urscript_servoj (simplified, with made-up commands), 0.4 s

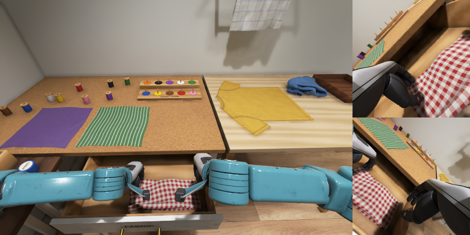R joints 69 30 -78 130 25 -101 83, 445 -72 802, 0 0 -100, 100 4 0, 26, tips 15 26 124, 21 67 125, 4 67 125. L joints 74 42 -96 117 23 -73 86, 481 139 704, -4 0 -100, -100 5 4, 35, tips 15 -22 125, 21 -72 125, 4 -72 125. Torso joints 197. Base. Head 0 40. Camera 201 0 1259, 76 0 -64, 0 -100 0
right: servoj([1.2107, 0.5237, -1.3673, 2.2704, 0.4437, -1.7689, 1.4509])
right: rq_move(186)
right: set_thumb([0.015, 0.026, 0.124])
right: set_index([0.021, 0.067, 0.125])
right: set_middle([0.004, 0.067, 0.125])
left: servoj([1.2904, 0.7347, -1.6723, 2.0500, 0.3957, -1.2692, 1.5038])
left: rq_move(161)
left: set_thumb([0.015, -0.022, 0.125])
left: set_index([0.021, -0.072, 0.125])
left: set_middle([0.004, -0.072, 0.125])
set_torso([0.197])
set_base([0.000, 0.000, 0.0000])
set_head([0.0004, 0.7005])

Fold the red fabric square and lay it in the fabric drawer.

left: servoj([1.2891, 0.7341, -1.6735, 2.0473, 0.3978, -1.2676, 1.5027])
left: rq_move(219)
left: set_thumb([0.015, -0.032, 0.125])
left: set_index([0.021, -0.063, 0.125])
left: set_middle([0.004, -0.062, 0.125])
